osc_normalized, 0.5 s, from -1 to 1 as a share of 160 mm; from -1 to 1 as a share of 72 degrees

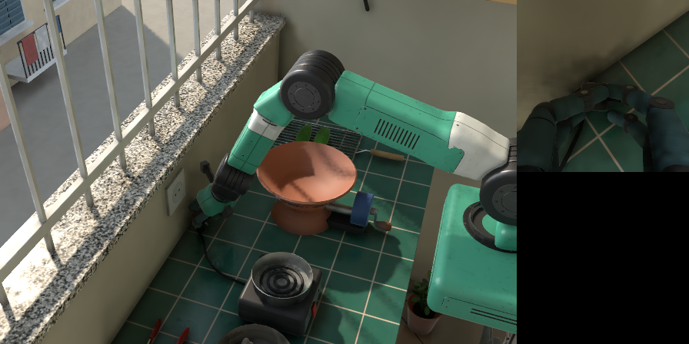R 703 -104 46, 43 -31 -85, -57 -82 0, 0, tips 18 -1 136, 18 9 142, -18 13 144, -18 -30 149. Camera 216 909 1073, 26 -74 -62, -94 -34 2

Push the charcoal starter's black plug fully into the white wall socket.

[-0.061, -0.050, 0.000, 0.000, 0.000, 0.000, 0.73, 0.000, -0.090, 0.034, 0.000, 0.139, 0.080, 0.000, 0.142, 0.089, 0.000, -0.151, 0.102]
